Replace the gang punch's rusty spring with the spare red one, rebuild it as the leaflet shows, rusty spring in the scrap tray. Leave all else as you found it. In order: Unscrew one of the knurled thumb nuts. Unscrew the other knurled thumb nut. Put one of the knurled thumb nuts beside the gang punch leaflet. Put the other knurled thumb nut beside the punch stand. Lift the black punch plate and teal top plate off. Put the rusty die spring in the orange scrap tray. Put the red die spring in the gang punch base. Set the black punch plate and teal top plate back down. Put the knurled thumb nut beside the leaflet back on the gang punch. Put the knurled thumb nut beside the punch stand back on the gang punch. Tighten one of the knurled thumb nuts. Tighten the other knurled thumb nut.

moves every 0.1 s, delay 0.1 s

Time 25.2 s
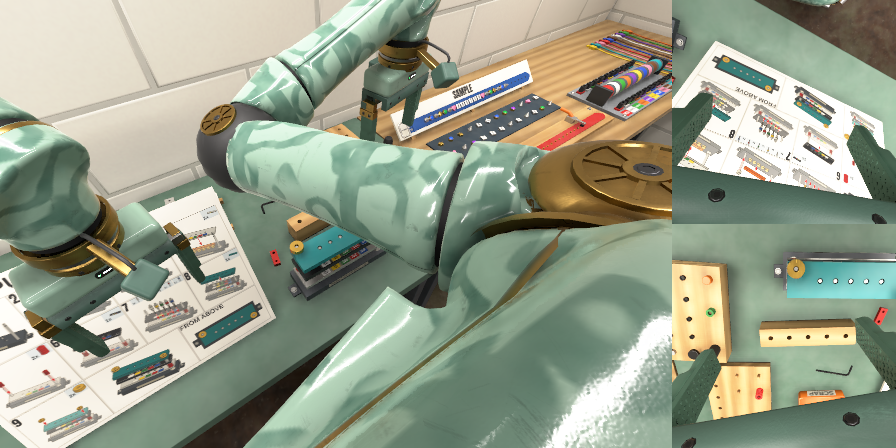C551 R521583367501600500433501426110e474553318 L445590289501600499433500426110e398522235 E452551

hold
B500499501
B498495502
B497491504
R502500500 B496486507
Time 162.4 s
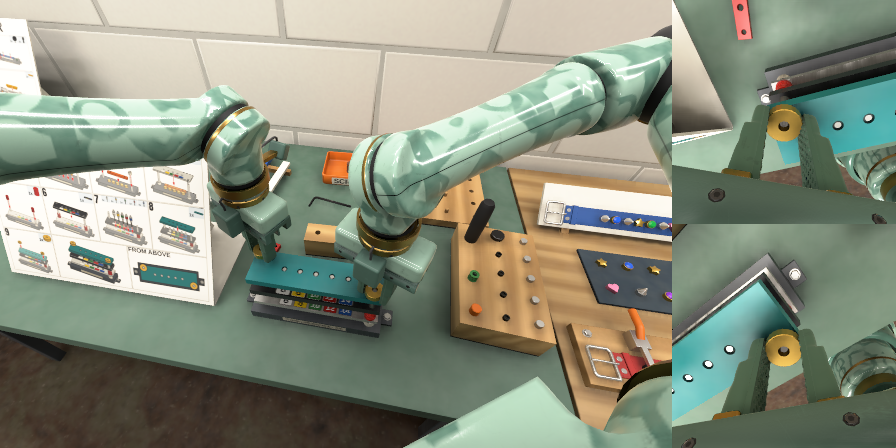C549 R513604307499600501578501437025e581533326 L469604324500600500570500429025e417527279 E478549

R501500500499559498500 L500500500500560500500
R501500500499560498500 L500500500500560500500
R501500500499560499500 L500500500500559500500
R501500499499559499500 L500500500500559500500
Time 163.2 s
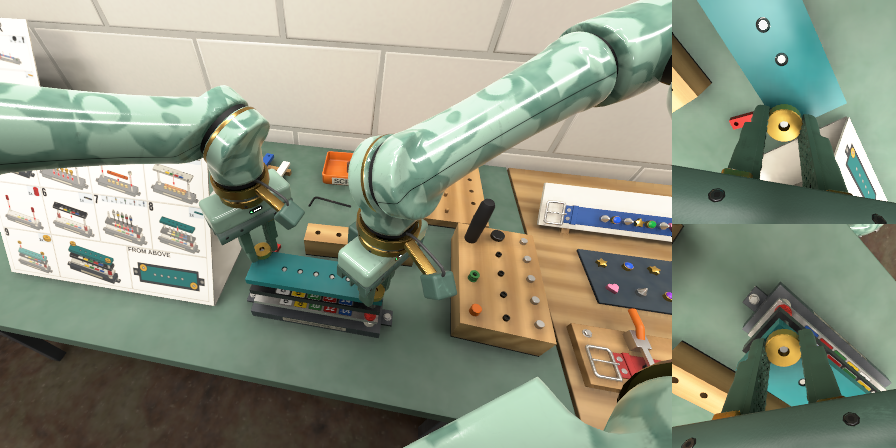C549 R513604307500600501421500439025e578523325 L469604324500600500415500448025e418524279 E478549

R501500499499534499500 L500499500500534500500
R501500499499513499500 L500499500500513500500
hold
hold
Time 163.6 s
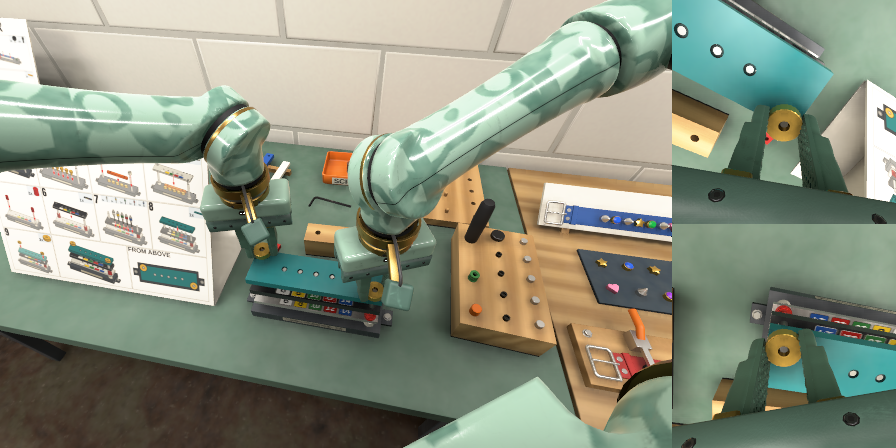C549 R513604307500600500403500476025e577520325 L469604324500600500401500487025e418523279 E478549

R501500499500498500511 L500499500500498500511
R501500499500492500500 L500499500500492500500
R500500499500474500500 L500500499500474500500
R500500499500455500500 L501500499500455500500
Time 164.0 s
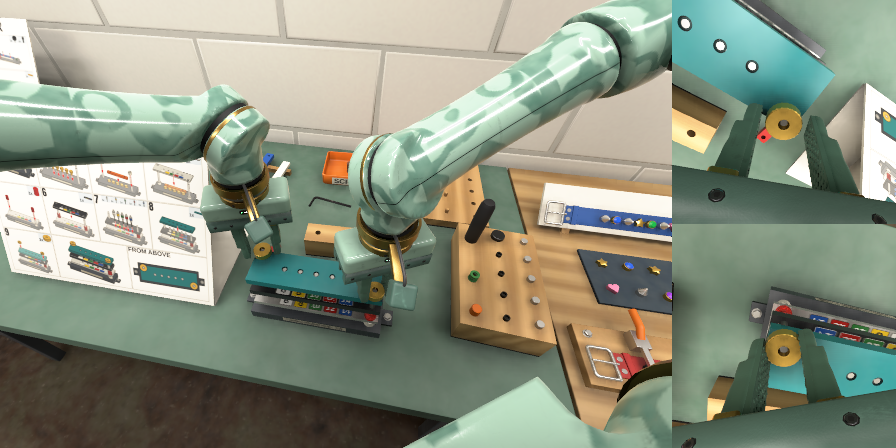C549 R513604307500600500406500467025e577520325 L469604325500600500403500477036e419523279 E478549

R500500499500444501500 L501500499500445500500
R501500499500441501500 L500500499500442500500
R501500499500440501500 L500500499500440500500
R500499500500440501500 L500499499500440500500
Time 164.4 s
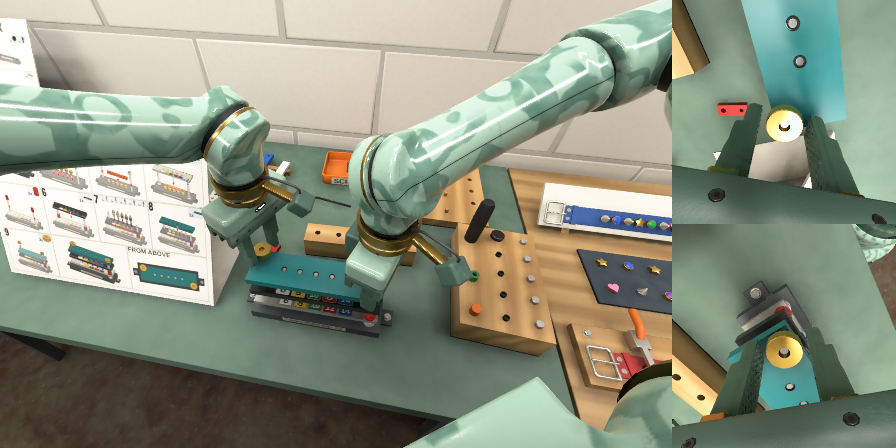C549 R513604307500600500461500408036e579525326 L469604324500600500451500413036e418524279 E478549

R499499500501440501500 L500499500500440500500
R500500499501440501500 L500500500501440500500
R500500499501441501500 L500500499501441500500
R500500500500441501500 L500500499500441500500
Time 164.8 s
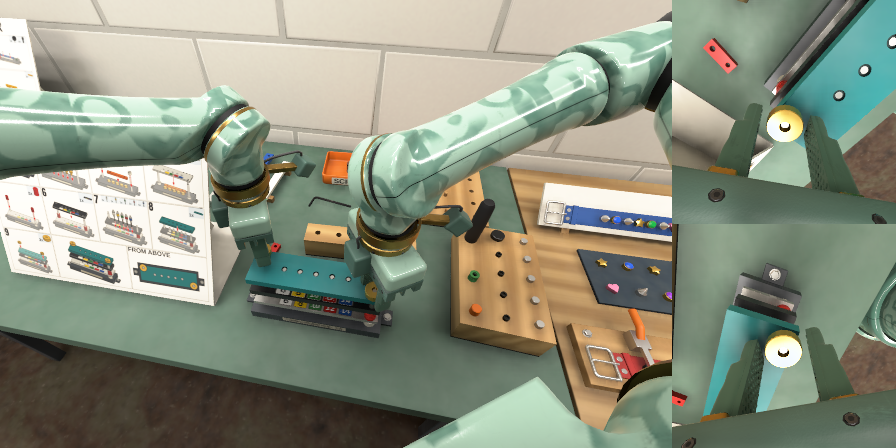C549 R513604307500600500547500412036e581530326 L469604324500600500537500407036e417526279 E478549

R500500500500440501500 L500500499500440500500
R500500500501440501500 L500500499500440500500
R500499499501440501500 L500499499500440500500
R500499499500446501464 L500499499500445500464
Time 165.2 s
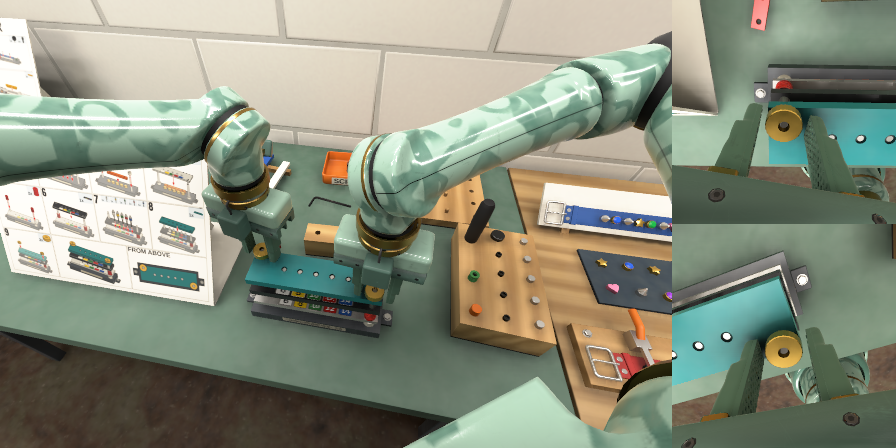C549 R513604307500600500598500482036e582535326 L469604324500600500596500472036e417527279 E478549

R500500499500465500500 L500500499500465500500
L500500500
hold
R500500500500504500500 L500500500501504500500
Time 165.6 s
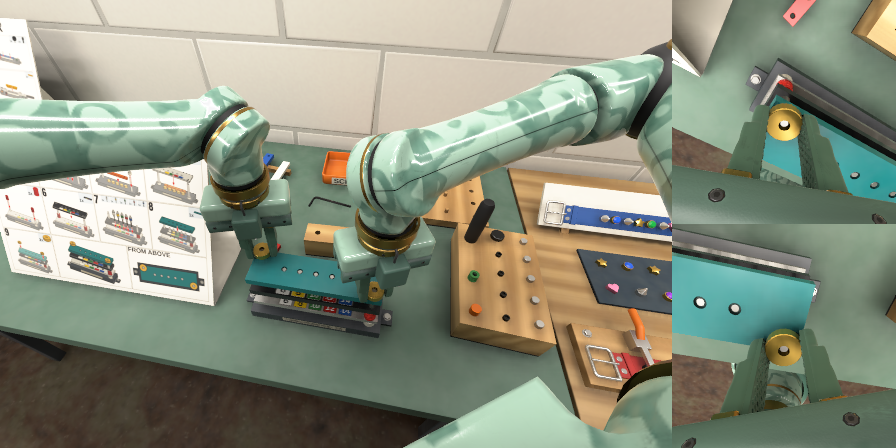C549 R513603307500600500597500524026e582538326 L469604324500600499599500513025e416529279 E478549

R500500500500525500500 L500500500501525500500
R500500500500548500500 L500500500500547500500
R500501500500558499500 L500500500500557500500
R500501500500559499500 L500500500500559500500
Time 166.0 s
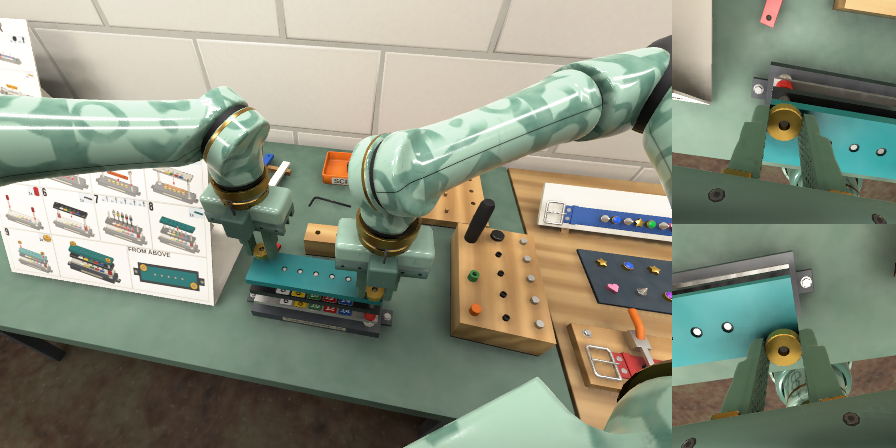C549 R513603307500600500597500477026e582536326 L469604324500600500594500467025e416528279 E478549

R500501500500559499500 L501500500500560500500
R500501500499560499500 L501500500500561500500
R500501500499561499500 L501500500500561500500
R501501500499560499500 L501500500500560500500
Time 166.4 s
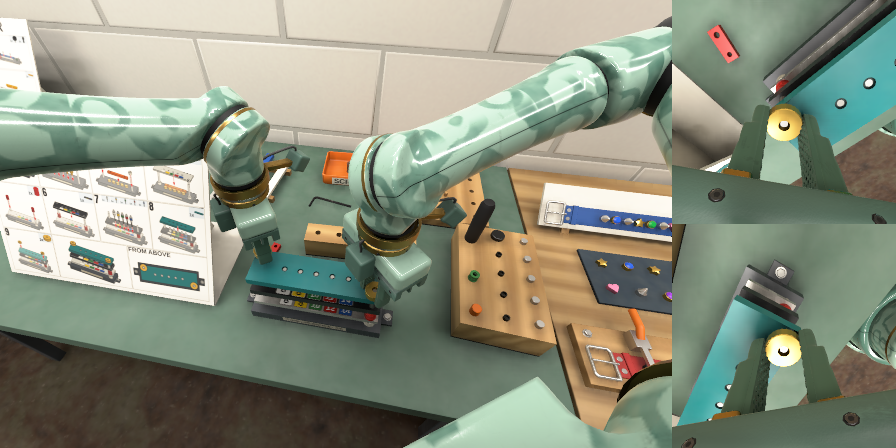C549 R513604307499600501533501405025e581530326 L469604324500600500523500403026e417525279 E478549

R500500500500500500500 L500500500500500500500
hold
hold
hold
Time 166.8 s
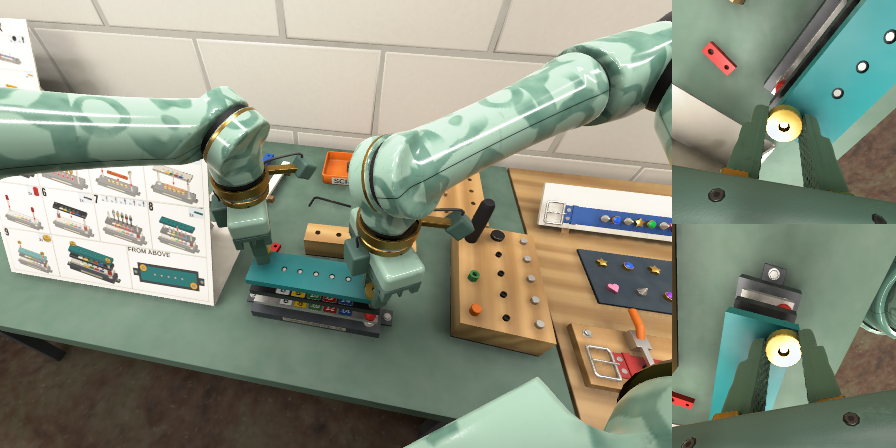C549 R513604307499600501532501405025e581530326 L469604324500600500523500403026e417525279 E478549

hold
R500500500500501500500 L500499500500502500500
R500500500500511500500 L500499500500512500500
R500500500500521500500 L500499500500522500500
R500500500500496500500 L500500500500496500500
hold
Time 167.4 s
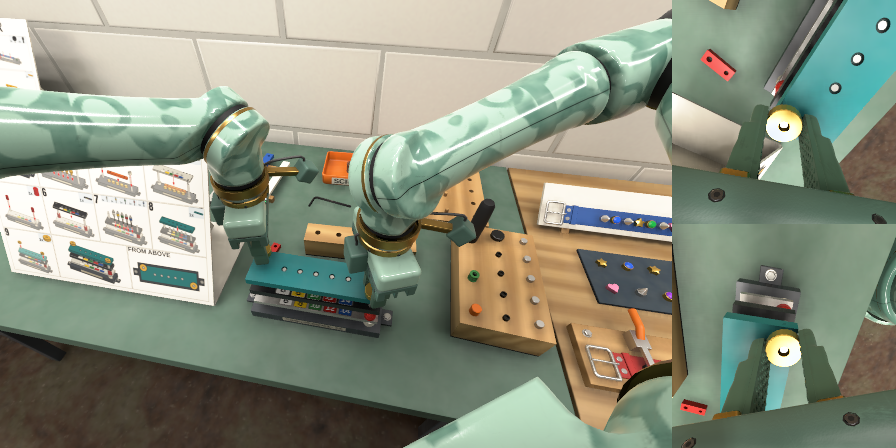C549 R513604307499600501518501402025e580529326 L469604324500600500509500400027e417525279 E478549

hold
hold
hold
R500500500500510500500
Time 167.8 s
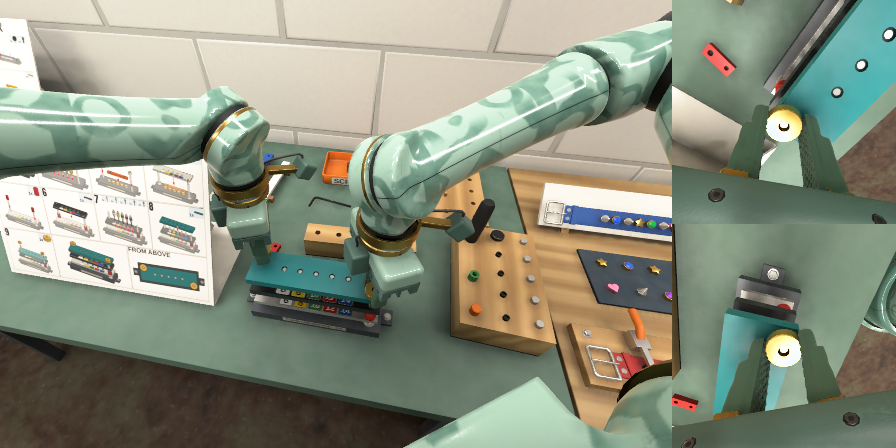C549 R513604307499600501529501404025e581530326 L469604324500600500522500402026e417525279 E478549

R500500500500522500500
R500500500500528500500
R500500500500496500500
hold
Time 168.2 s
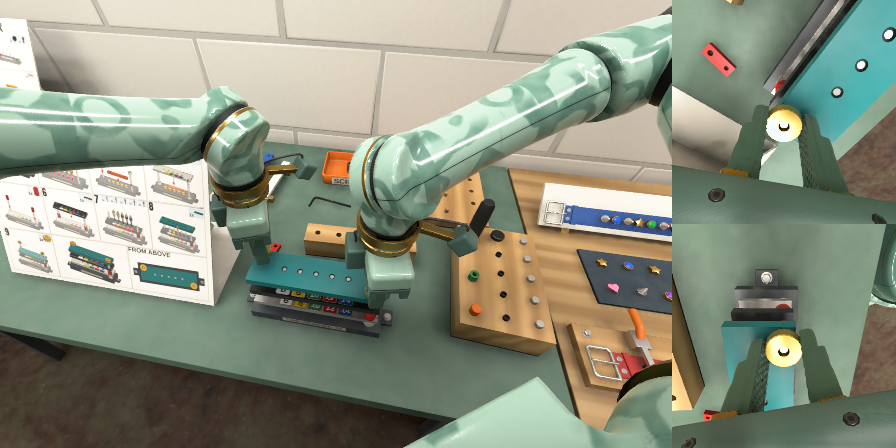C549 R513604307499600501506501400026e580528326 L469604324500600500522500402026e417525279 E478549

hold
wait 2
R500500500500500500519 L500500500500500500518
hold
hold
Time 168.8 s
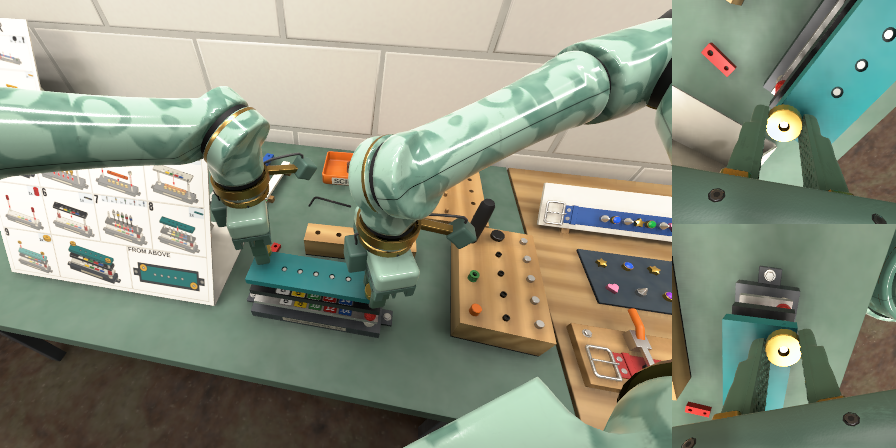C549 R513604307499600501519501402044e580529326 L469604324500600500522500402042e417525279 E478549

hold
R500497499 L500497499
R500490499 L500489499
R500480499500499500516 L499479499500500500516
